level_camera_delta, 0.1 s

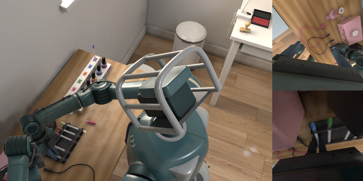R -283 1214 608, 33 94 -13, 36 0 93, 9. L -281 990 415, 1 100 0, -42 0 91, 110. Base. Camera 1234, 4 78 62, 100 -5 0

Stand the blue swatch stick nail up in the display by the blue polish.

R501480502501500501497 B500500500
